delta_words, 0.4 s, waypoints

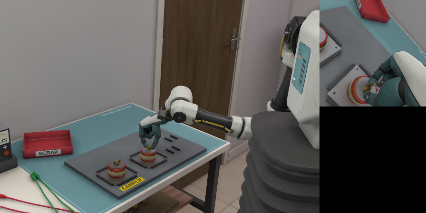R -5 646 1219, 0 100 -1, -88 1 47, 5, tips 15 32 124, 15 61 126, 7 43 75, -10 40 66, -21 39 60. Base. Camera 719, 2 38 93, 100 -5 0

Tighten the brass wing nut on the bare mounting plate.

R right 0 tipaway 1 cw 52 tipright 1 close 5t501504499i501496498m500500496r500500496l501500496 B500500500
